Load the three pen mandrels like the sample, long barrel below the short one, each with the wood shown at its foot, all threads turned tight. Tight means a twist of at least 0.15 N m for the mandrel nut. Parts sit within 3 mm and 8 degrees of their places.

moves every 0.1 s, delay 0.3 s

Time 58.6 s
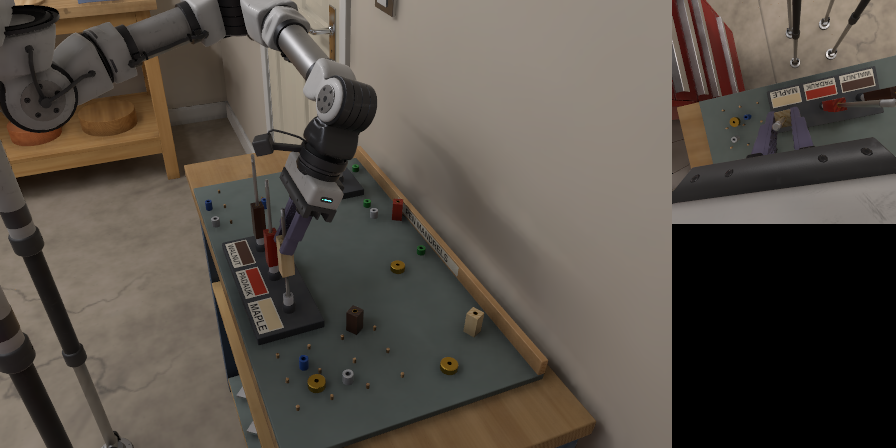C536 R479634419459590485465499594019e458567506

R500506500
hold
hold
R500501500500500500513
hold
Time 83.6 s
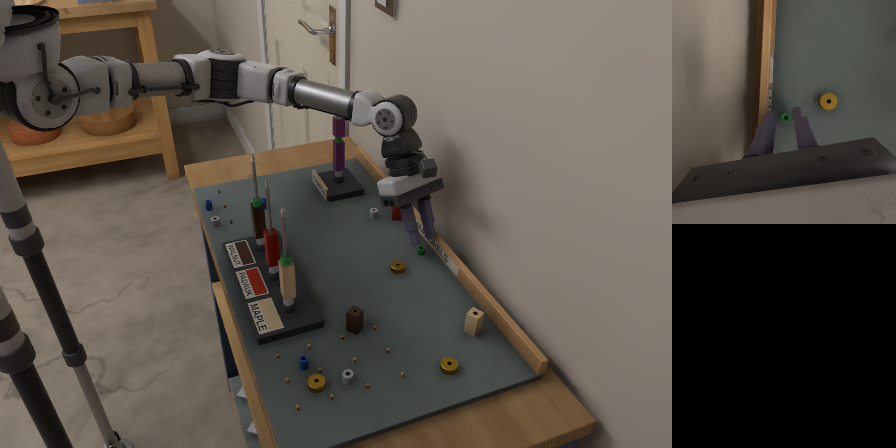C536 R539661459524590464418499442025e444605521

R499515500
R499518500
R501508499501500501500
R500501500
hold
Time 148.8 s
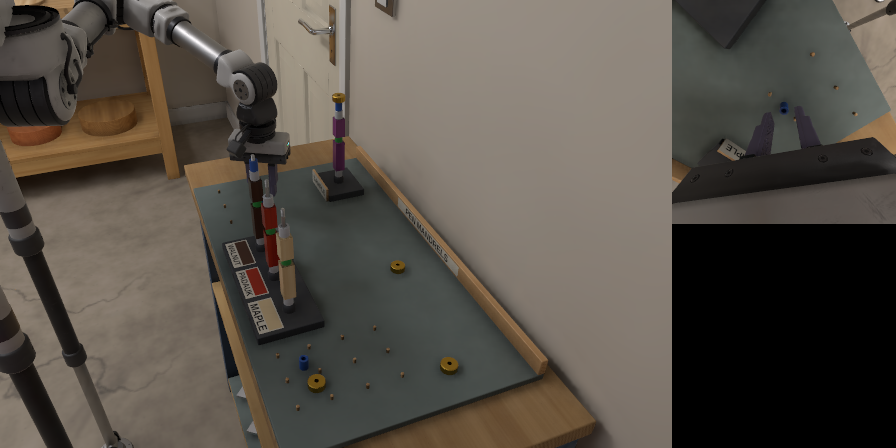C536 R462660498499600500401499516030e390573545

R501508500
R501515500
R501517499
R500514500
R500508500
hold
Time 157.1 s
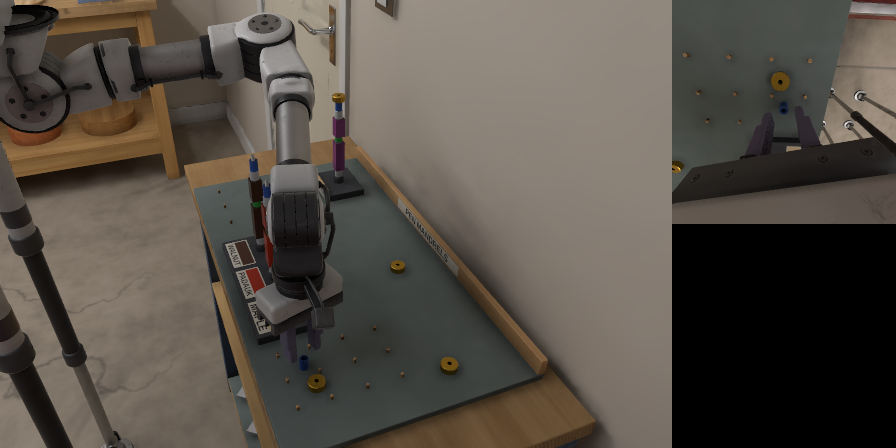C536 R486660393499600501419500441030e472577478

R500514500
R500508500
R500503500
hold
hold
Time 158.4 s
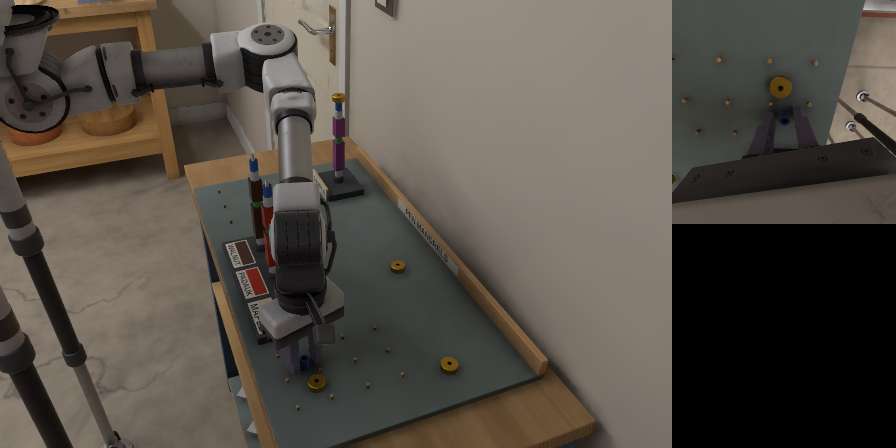C536 R487667393499600501419500442019e473581478

R500499500
R500493500
R500486501
R499477503
R498470505
R497462509
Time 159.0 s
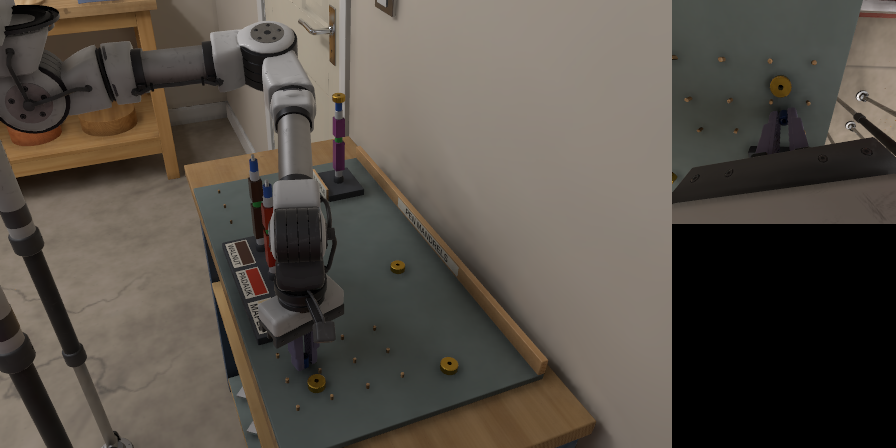C536 R487665393499600501419500442012e473580478

R497457513
R496455516
R495455517
R495456518
R495457519
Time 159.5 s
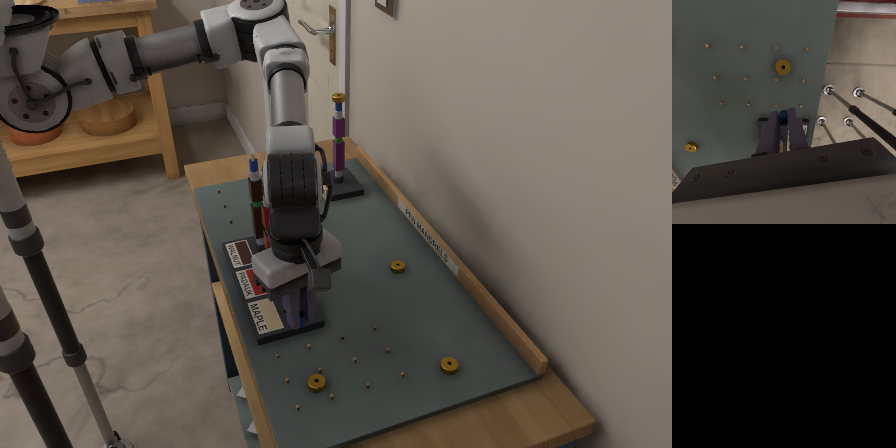C536 R485643398500600500419500442012e469567485

R494457521
R494458522
R494464523
R493471524
R494481523
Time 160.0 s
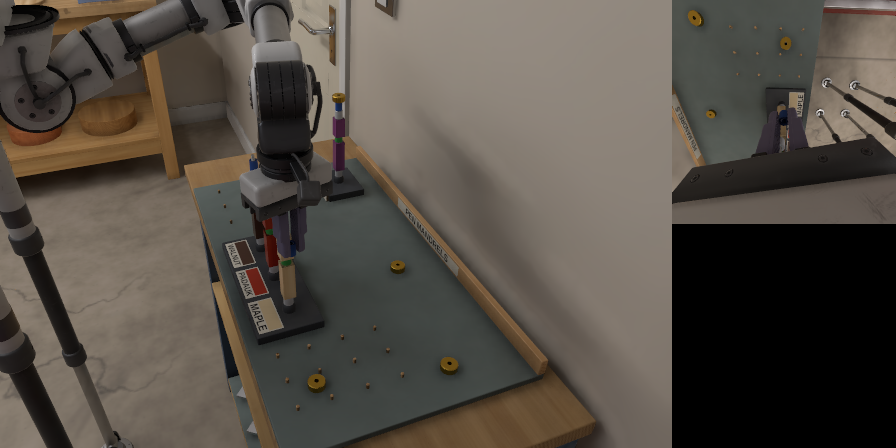C536 R483620409500600500419500442012e461555496

R495490519500499501500
R497496511
R499499504
hold
hold
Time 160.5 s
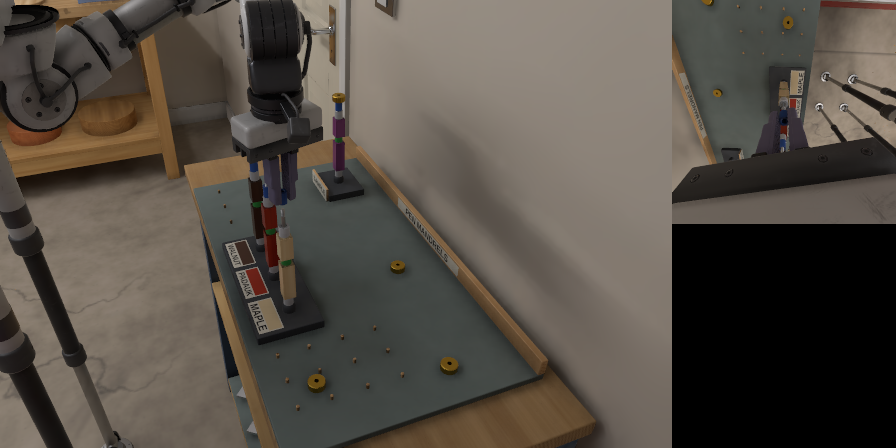C536 R480610420499600500419499441012e453552505

R500505499
R500509499
R500511499
R500511500
R500514500
R500516500
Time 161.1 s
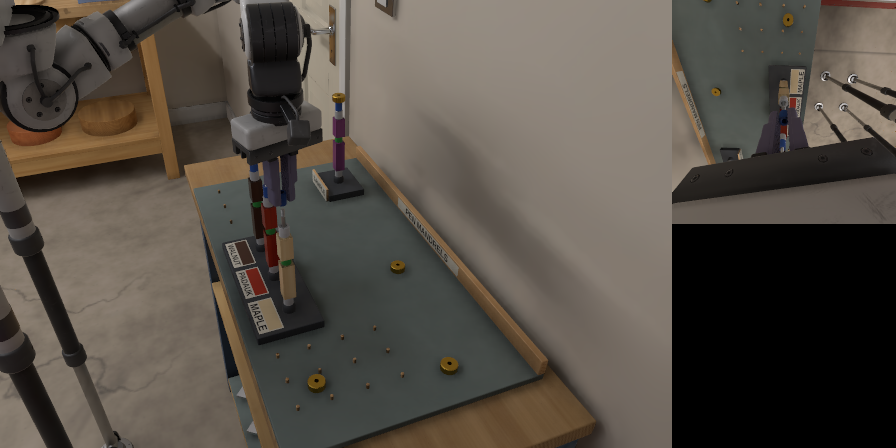C536 R480613419499600500419499441012e454553505

R500514500
R500511500
R500506500
hold
hold
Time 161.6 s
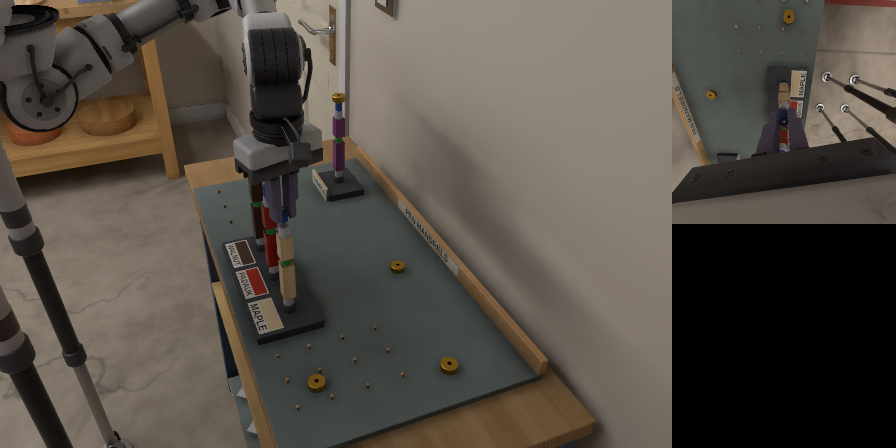C536 R480620419499600500419499441012e455556506

hold
R500500500500500499530
hold
hold
hold
hold
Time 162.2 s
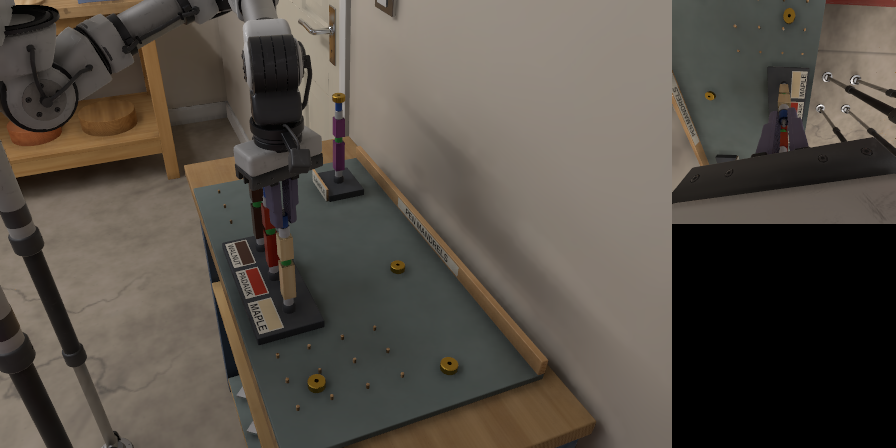C536 R480621419500600500419500441012e455556506

hold
hold
hold
R502501496
R504501489
R506507481e514507483
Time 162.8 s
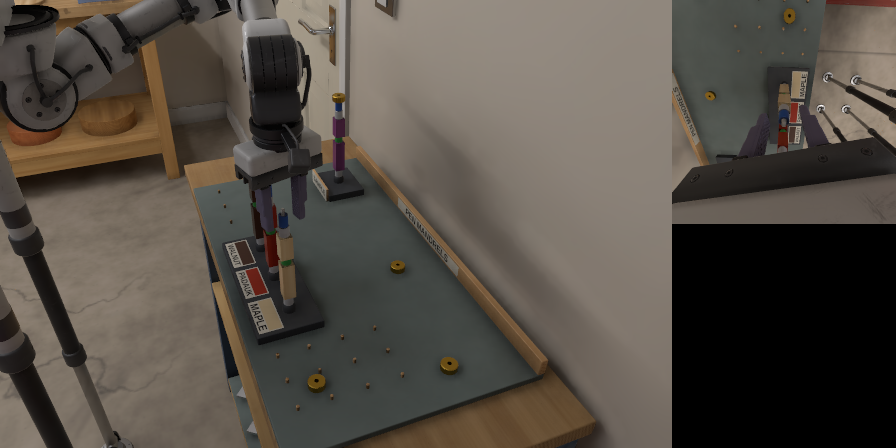C536 R480621419500600500419500441042e455556506

R509516475
R510525472
R511530469
R511534468
R511535469
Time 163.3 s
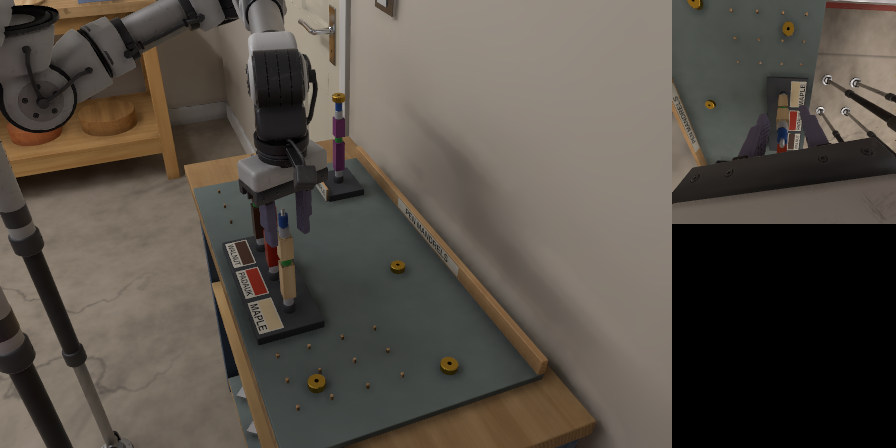C536 R482625412499600500419500441042e460558499

R510536470
R510537471
R509536473
R508534477
R506530483500500500500
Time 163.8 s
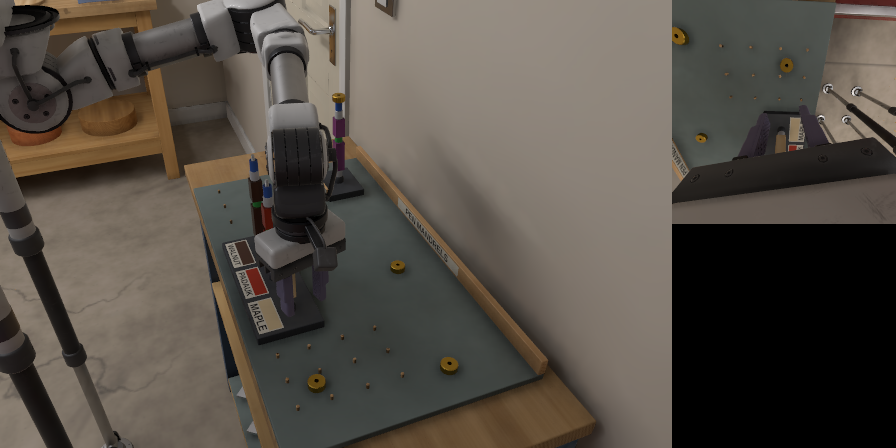C536 R488643396499600501419500441042e470568482

R504525489
R502517494
R501508498
hold
hold
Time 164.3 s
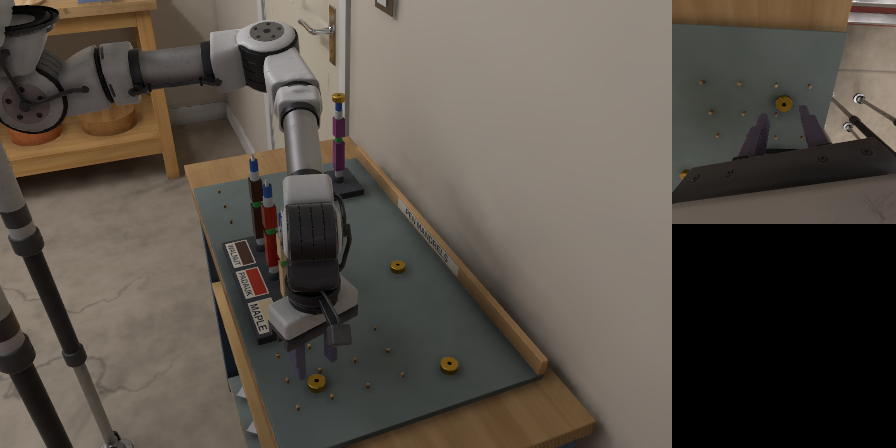C536 R491660385499600501419500441042e474578470

R500507500
R500513500
R500514500
R500510500
R500505500
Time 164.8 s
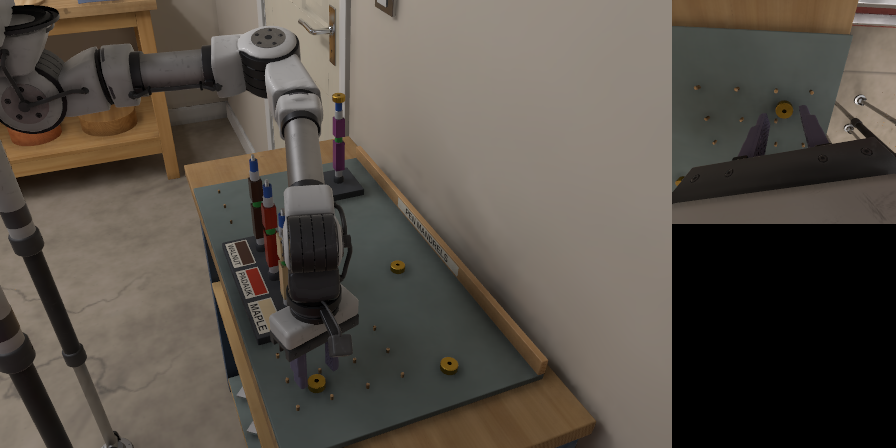C536 R491663384499600501419500441042e475580469

hold
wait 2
R500500500500500500460
R500500500500501500460
R500500500500500500460
hold
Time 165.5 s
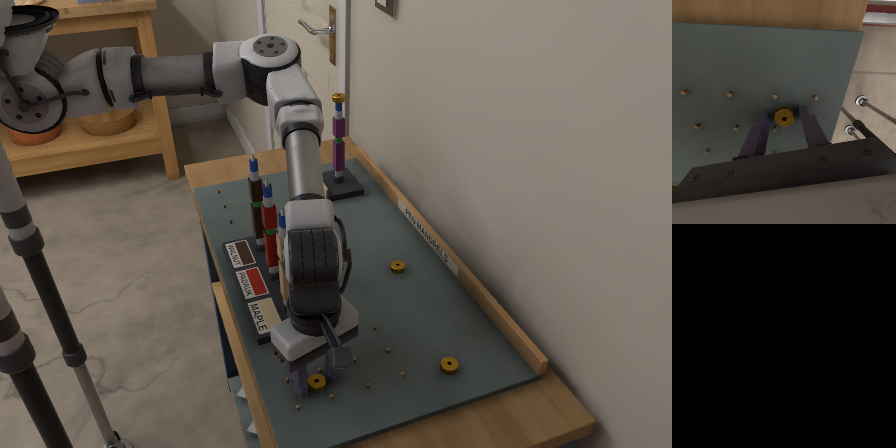C536 R491668384499600501419500441042e475582468

hold
R500500500500500500470
hold
hold
R500496500
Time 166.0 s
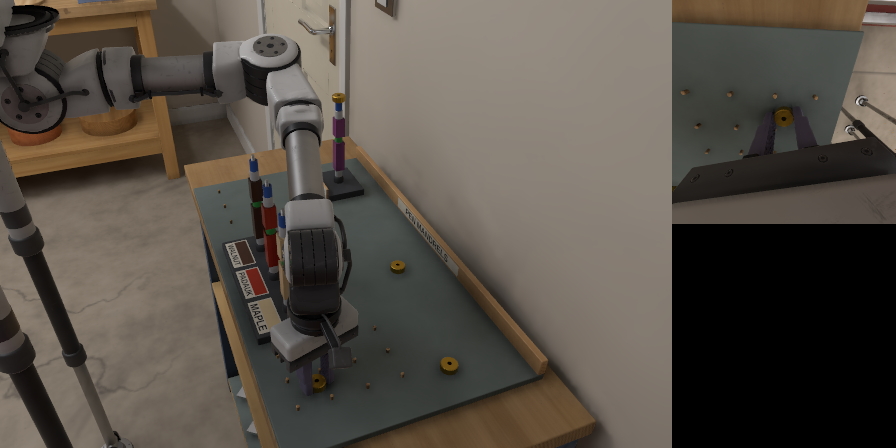C536 R491668384499600501419500441025e475582468

R500490500
R499481502500499500500
R498471506500496500500
R497465510500492500500
R495463513500486500500
R494464515500483500500
R494466516500482500500
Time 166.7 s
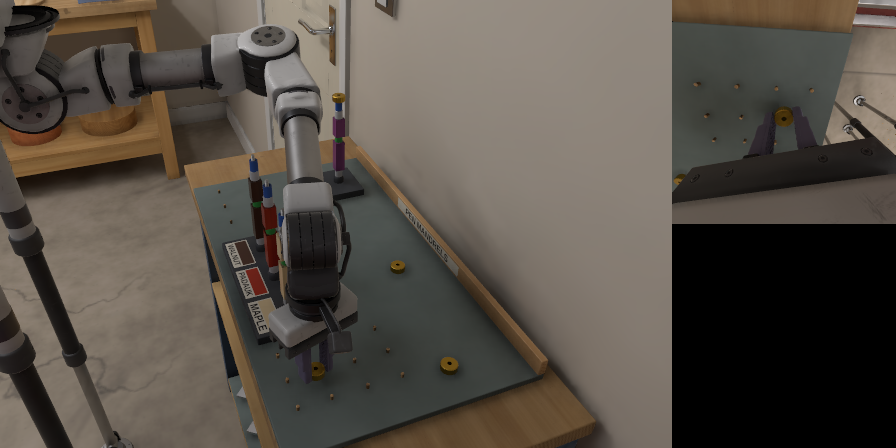C536 R491658386499600501422500438025e474575472

R495469516500482501500
R495470515500482501500
R495471515500482500500
R495472516500481500500
R494473517500482500500
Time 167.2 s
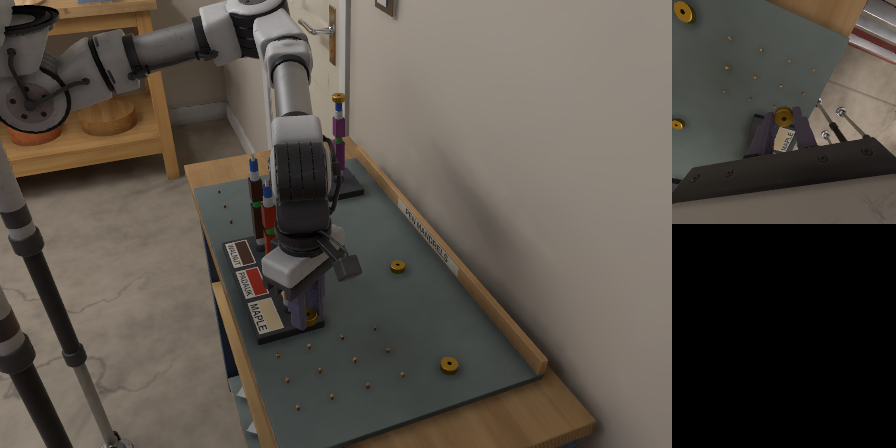C536 R488640394499600500445500417025e469564482

R494473517500482501500
R493473518500482501500e489491518
R493473520501482500500e490500521
R492474524501482500500e487497522
R491475527500482500500e483493524
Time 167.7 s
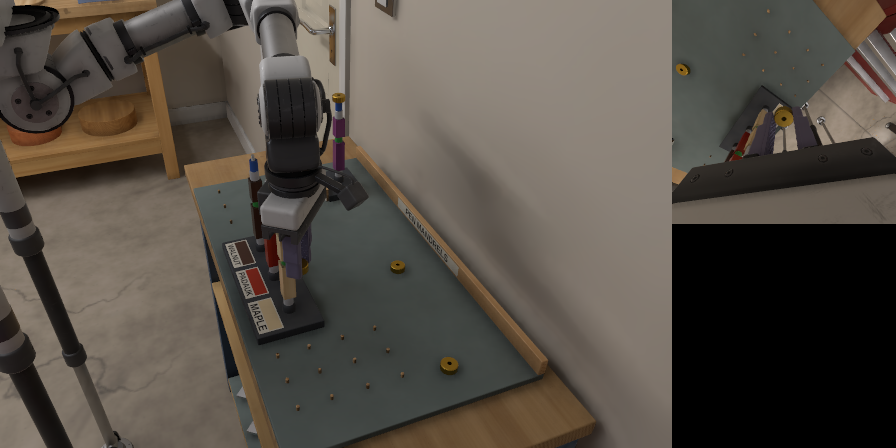C536 R486624403499600500477500403025e463555491

R490480527500485500500e485501525
R491488525500490500500e489509522
R494495518500495501500
R498499509
hold
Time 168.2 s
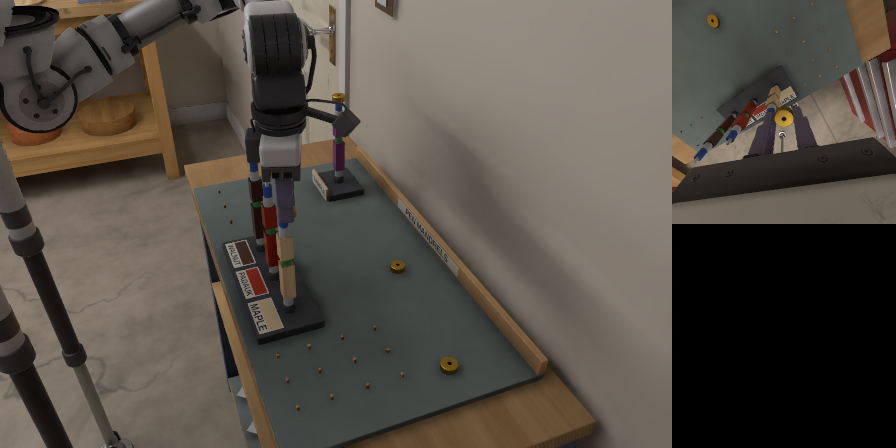C536 R481612416500600500507500400025e456556504

hold
hold
hold
R500500499500483500500
R500500499500467500500
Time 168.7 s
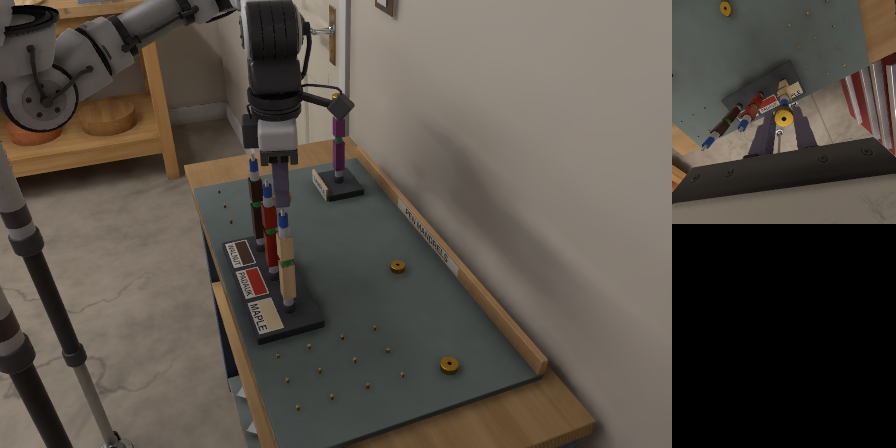C536 R480611420499600500510500400025e455557506

R500500500500461500500e499498500
R500500501500462500500e501504501
R500504500500470500500
R500508500501480500500
R500509499501490500500
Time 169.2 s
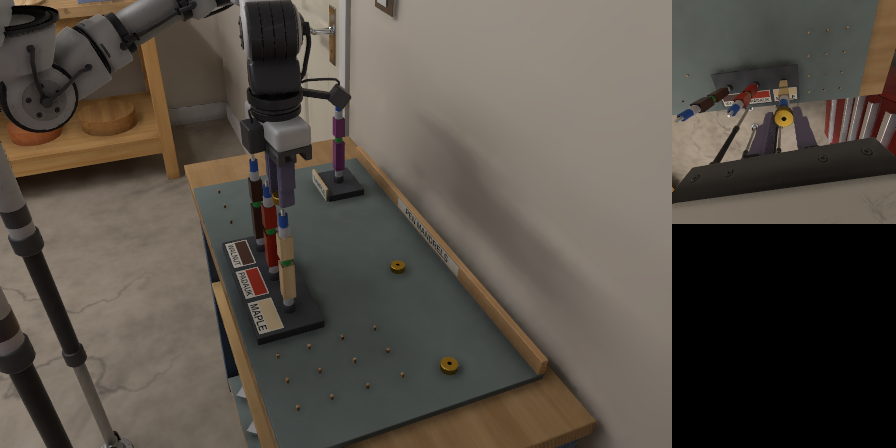C536 R480611420499600500558500419025e454555506

R500507499500497500500
R500507500
R500506501500504500500
R500503500500522500500
R500502500500543500500e506519502
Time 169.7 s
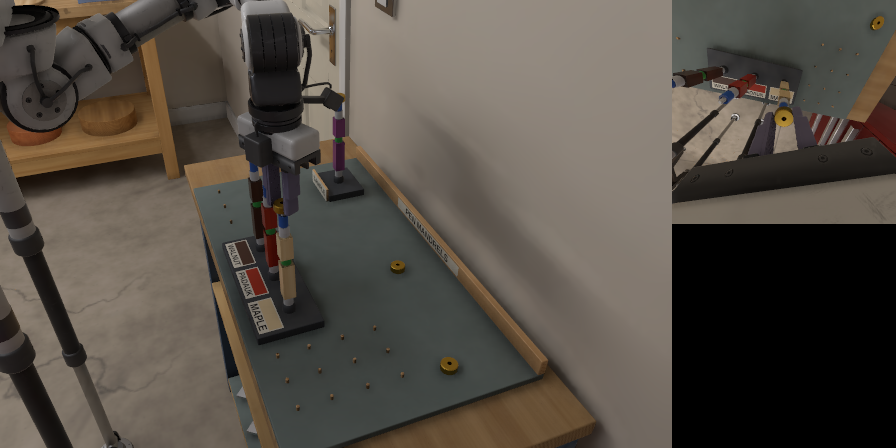C536 R480615419499600501573501431025e454554505

R500502500500554500500
R500502500500556500500e503512502
R500502500500555500500
R500502500500555500500
R500502500500556500500
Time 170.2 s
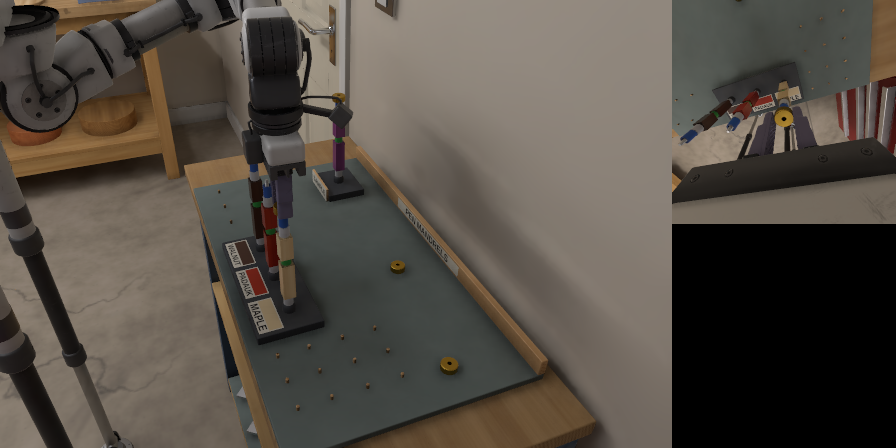C536 R480616420499600501509501400025e456561506

R500502500500556500500
R500502500500556500500
R500502500500556500500
R500502500500556500500
R500502500500556500500
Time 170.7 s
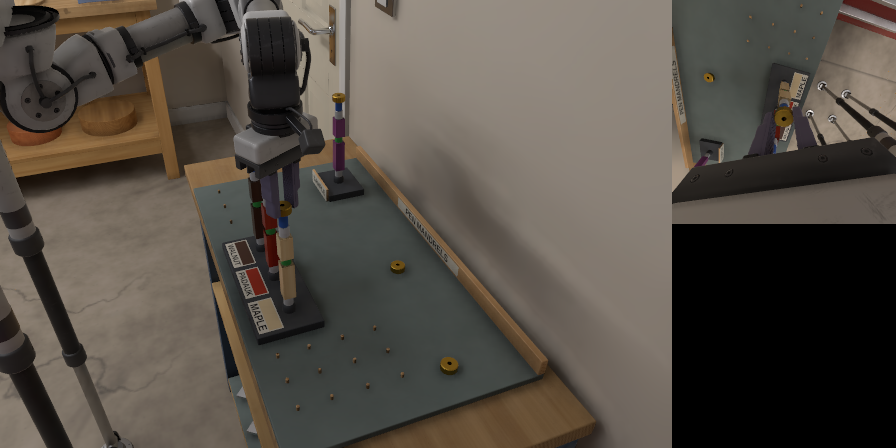C536 R480616419500600500420500440025e458568506

R500502500500556500500e501505500
R500502500500556500500e498493501
R501502500500556500500
R501502500500556500500
R500502500500556500500e499496500
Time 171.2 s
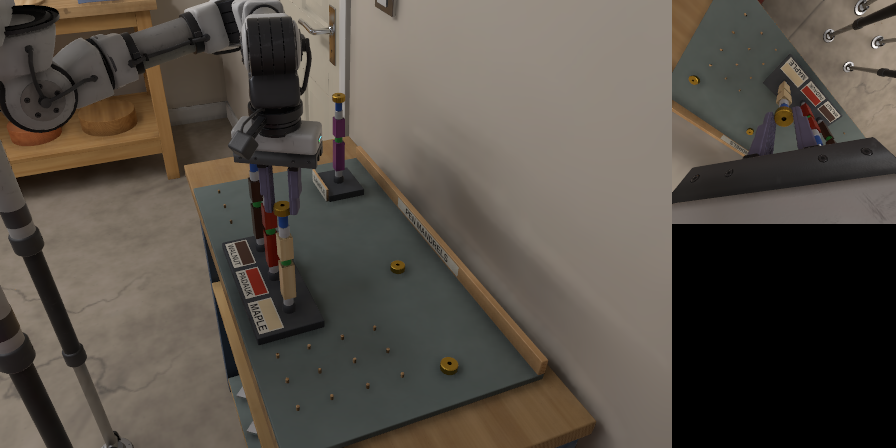C536 R480616419499600500407499537025e459571506

R500503500500556500500
R500503500500556500500
R501503500500556500500e500500500
R500503500500556500500e498493501
R500503500500555500500
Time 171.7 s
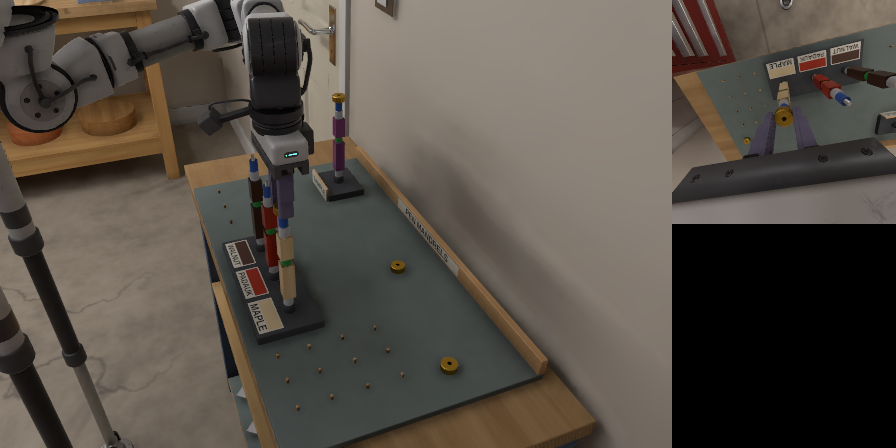C536 R480616419499600500473500596025e459571506

R501503500500555500500
R500503500500552500500
R500503500500534500500
hold
hold
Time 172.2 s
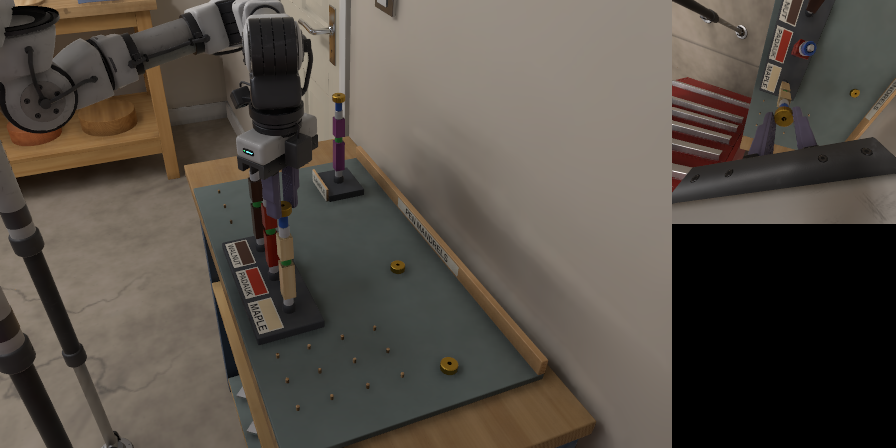C536 R480616419499600500567501574025e459572506

hold
R500503500500501500510
R500503500500501500507
R500503500500500500500
hold
R501500500500488500500
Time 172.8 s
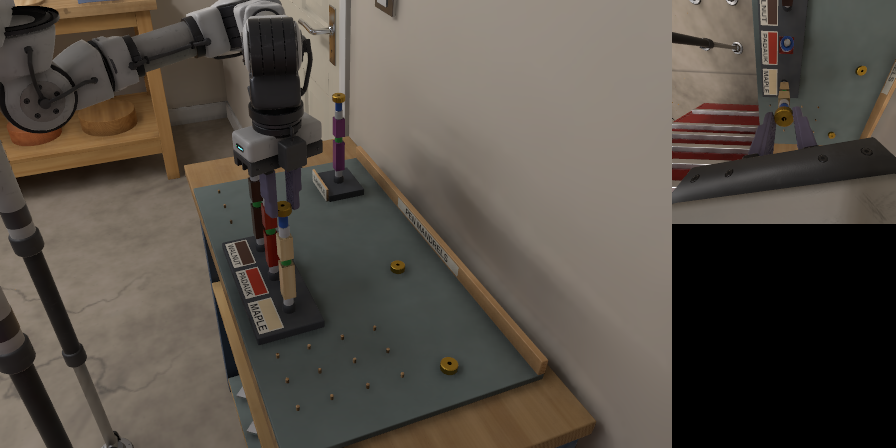C536 R480616419499600500581501559025e460574506

R500499500500466500500
R500499500500449500500
R500500500500444500500
R500500500500444500500
R500500500500444500500
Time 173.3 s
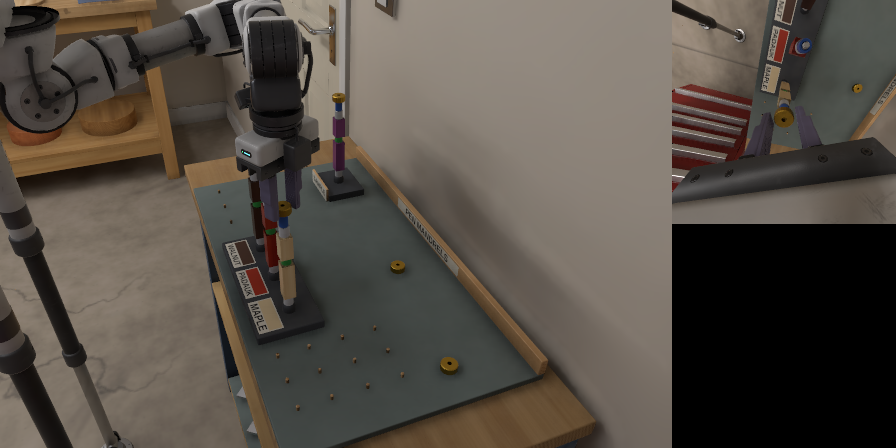C536 R480617419499600500557500582032e460573506

R500500500500444500500
R500500500500444500500
R500500500500444500500
R500500500500444500500
R500500500499444500500
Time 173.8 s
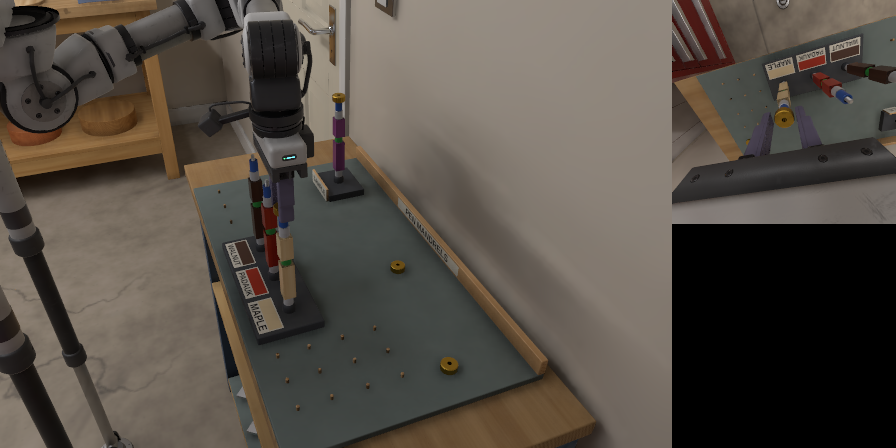C536 R480617419499600501449499586032e457563506

R501500500500443500500
R500500500500443500500e499496500
R500500500500444500500
R500500500500444500500e499498501
R500500500500444500500e501503500
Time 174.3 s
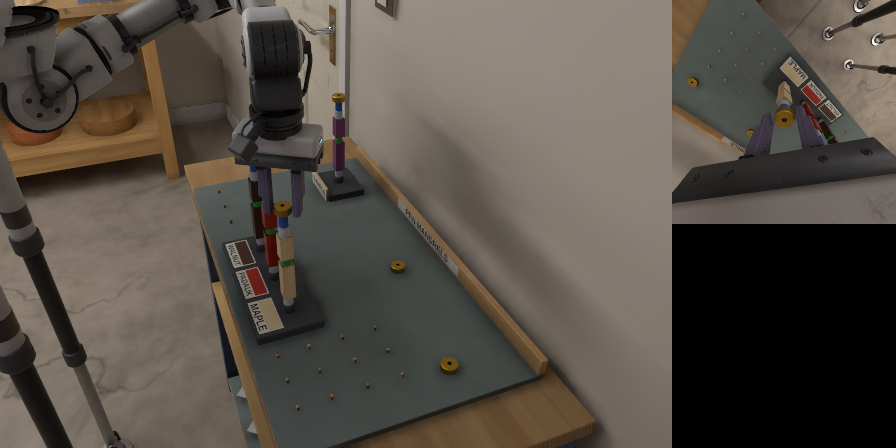C536 R480617419499600501400499498032e455555506

R500500500500444500500
R500500500500444500500e500501501
R500500500500444499500e500500500
R500500500500444500500e502504499
R500500500500444500500e500501501
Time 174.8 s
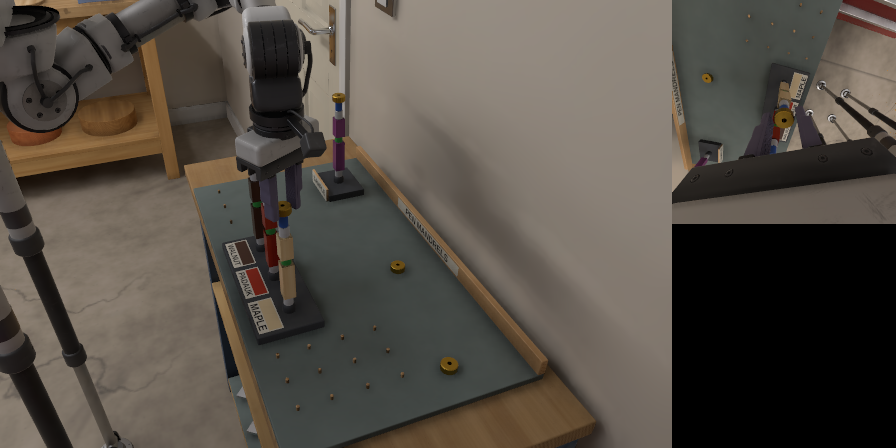C536 R480617420499600500451500413032e454555506

R500500500500444500500e500500500
R500500500500443500500e500501501
R500500500500443500500e499496499
R500500500500444500500e501502500
R500500500500444500500e500500500
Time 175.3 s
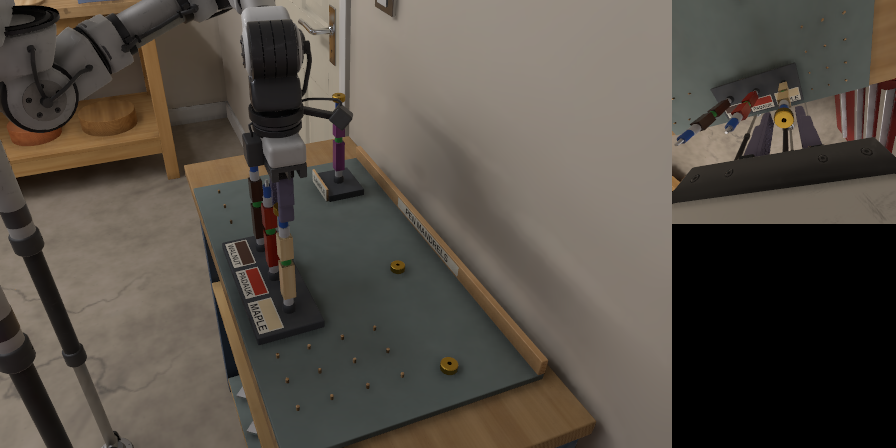C536 R480617420499600500541501409032e454555506

R500500500500456500500
R500500500500478500500
hold
hold
R500500500500501500468
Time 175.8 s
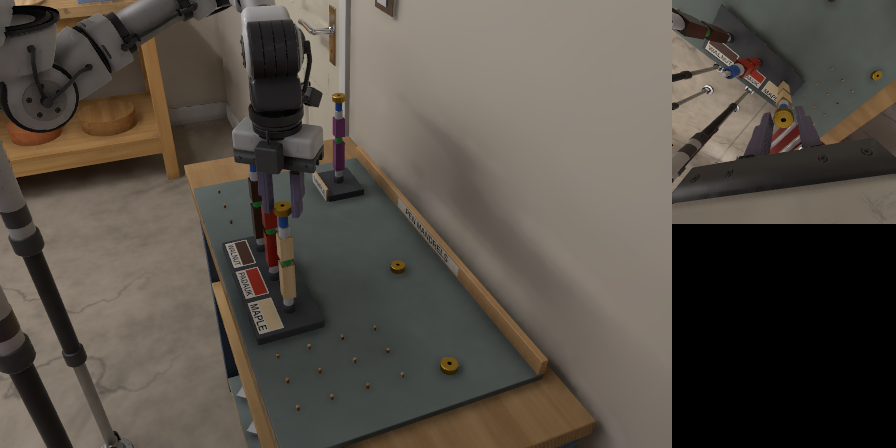C536 R480617420499600500597501477032e454553506

hold
hold
hold
hold
hold
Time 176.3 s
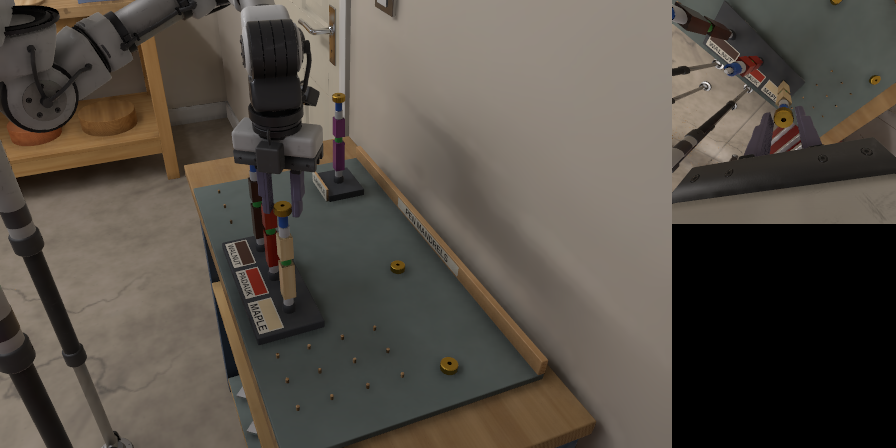C536 R480617419499600500597501477032e454553506

R500500500500503500500
R500500500500523500500
R500500500500544500500
R500500500500554500500e507520501
R501500500500556500500
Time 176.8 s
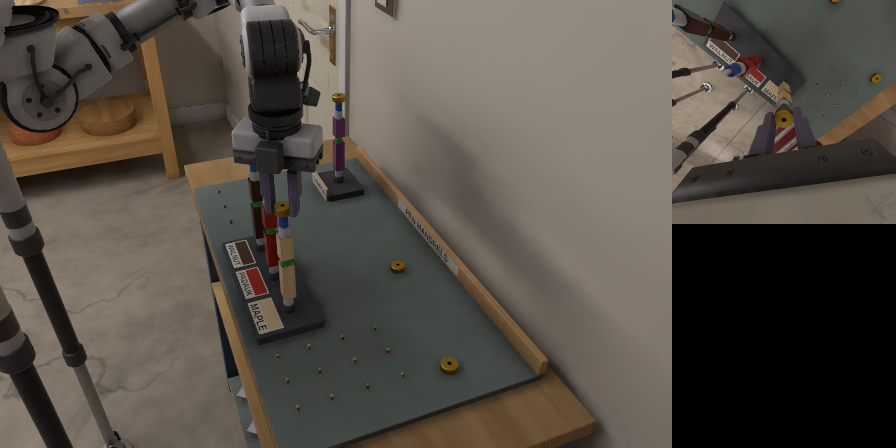C536 R480617420499600500593501464025e454555506

R501500500500556500500
R501500500500556500500
R501500500500556500500e505518500
R501500500500556500500
R501501500500556500500
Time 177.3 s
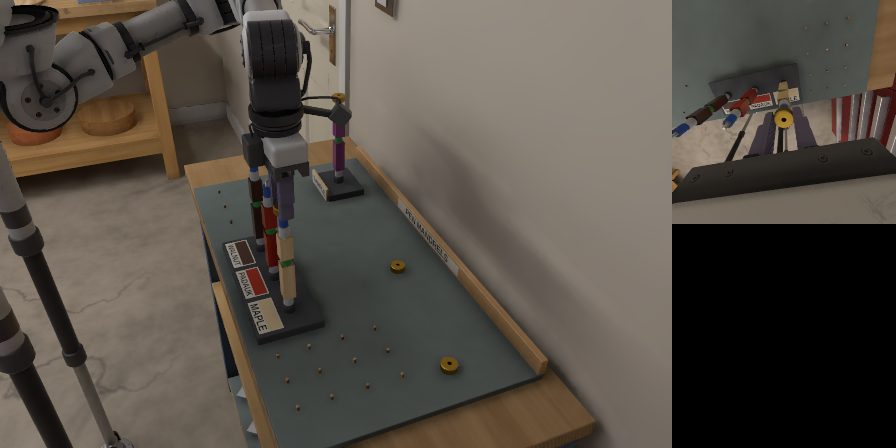C536 R480617419499600500518501402025e457564506

R501501500500556500500
R501501500500557500500e501504500
R501501500500557499500e499498501
R501501500500556499500
R501501500500556500500
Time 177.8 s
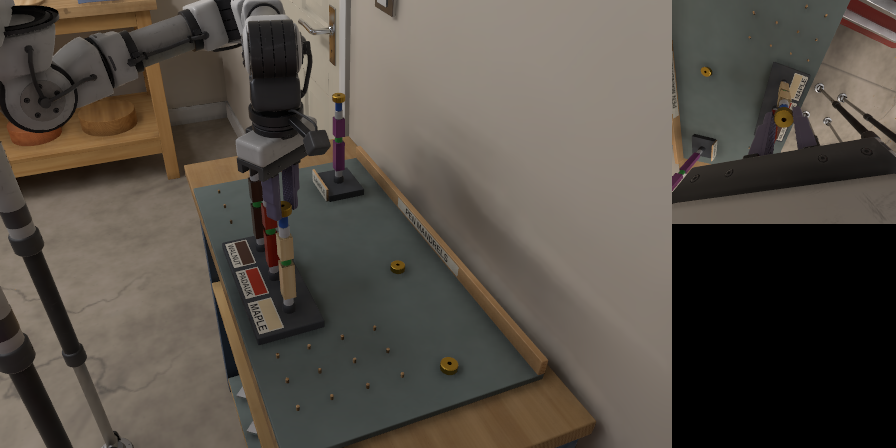C536 R480617419499600500424499435025e459571506

R501501500500556500500e500498499
R501501500500556500500
R501501500500556500500
R501501500500557500500e499497501
R500501500500557499500e498492500
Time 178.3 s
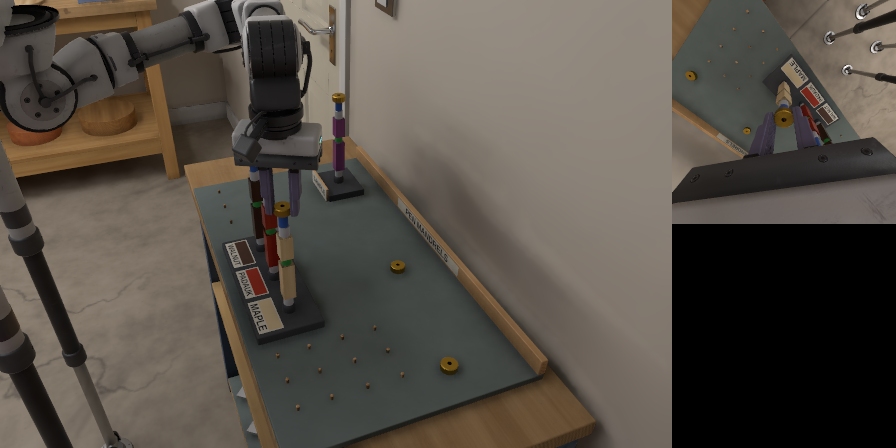C536 R480617419499600500406499533025e459572506

R500501500500556499500
R500501500500556500500e501505500
R500501500500556500500e499495500
R500501500500556500500
R500501500500556500500
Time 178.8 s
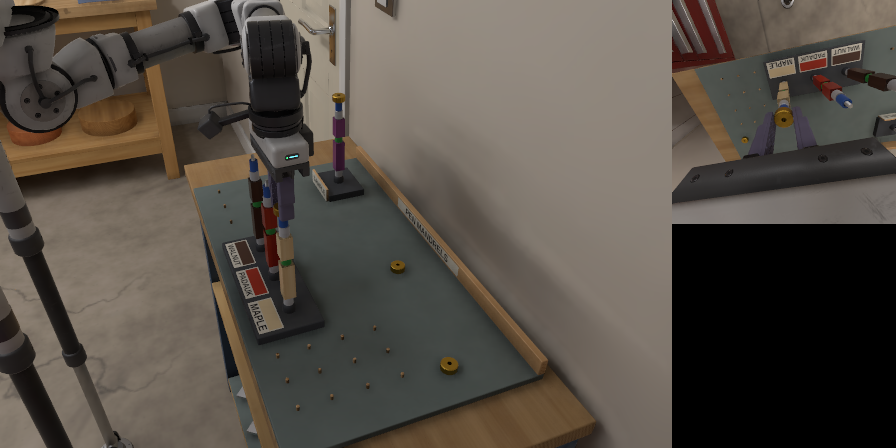C536 R480617419499600500481500598025e459572506

R500501500500557500500
R500501500500553500500
R500501500500533500500
R500501500500512500500
hold
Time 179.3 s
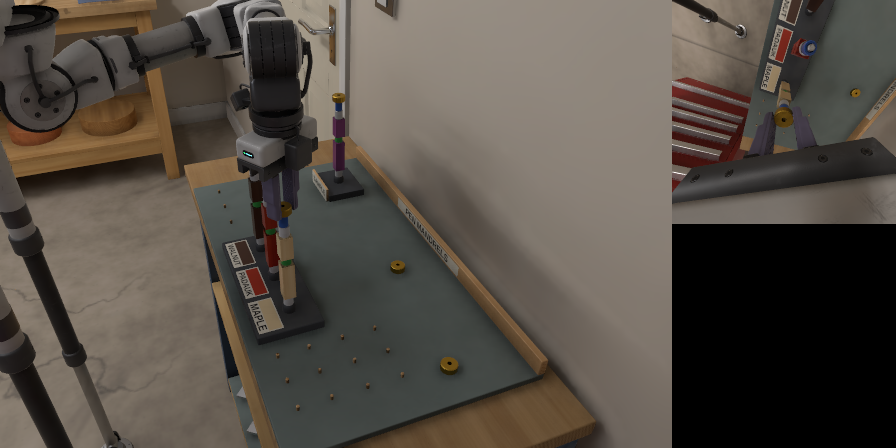C536 R480617419499600500574501567025e460575506

hold
R500501500500500500510
R500501500500500500507
hold
hold
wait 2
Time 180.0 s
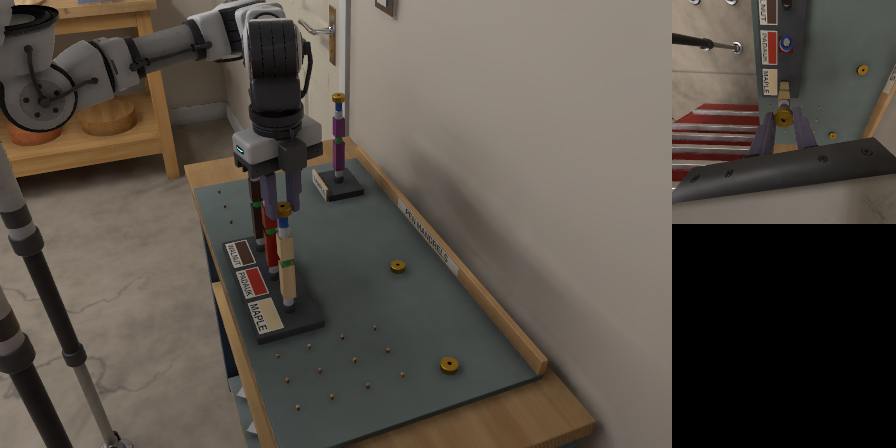C536 R480617419499600500581501558025e460576506

R500499500500496500500
R500499500500476500500e495478502
R500500500500456500500e492467503
R500500501500446500500
R500500500500444500500
